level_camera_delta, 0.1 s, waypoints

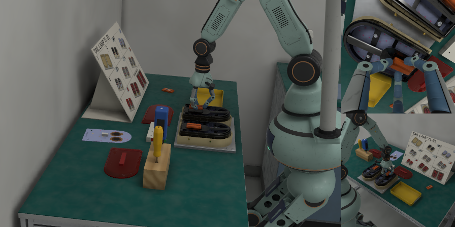R 167 785 1877, 0 100 0, -99 0 11, 30, tips 0 -22 146, 21 11 146, -20 11 146. Base. Camera 871, 3 40 91, 100 -6 0

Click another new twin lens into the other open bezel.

R500508500501500501485t500507497i489494495m512494495 B500501500
